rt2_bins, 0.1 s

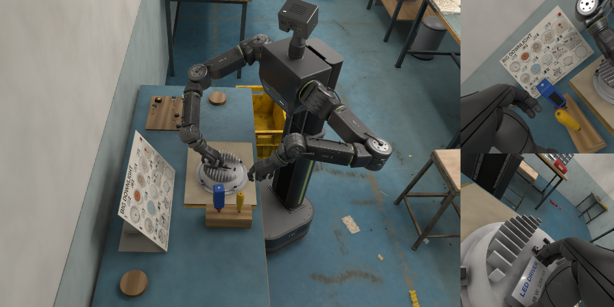R 446 16 68, 0 -1 -100, -74 67 -1, 63, tips 13 1 104, 21 76 105, 6 76 105, -8 36 47, -18 35 42. L 417 331 290, 0 0 -100, -91 42 0, 53, tips 13 -7 104, 20 -72 105, 5 -72 105, -9 -34 55, -18 -32 50. Base. Camera 1035 1028 1410, -38 -56 -74, -86 51 5

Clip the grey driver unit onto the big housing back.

0 128 128 130 128 128 128 13 128 129 129 128 128 128 128 128 128 128 128 130 128 128 129 128 128 128 128 128 128 88 128 128 128 128 128 128 128 128 128 128 128 128 128 128 128 128 128 128
